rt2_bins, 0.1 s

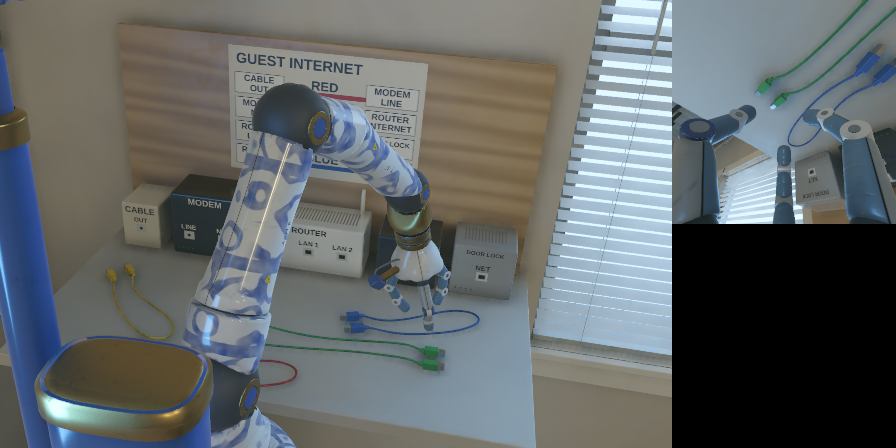R 489 -247 111, 14 -19 -97, 96 28 8, 58, tips 0 -44 147, 29 17 147, -29 17 147. Base. Camera -609 -237 848, 87 12 -47, 16 -99 4

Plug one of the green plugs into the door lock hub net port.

0 130 124 118 126 125 116 182 128 131 128 129 129 128 126 129 128 128 128 128
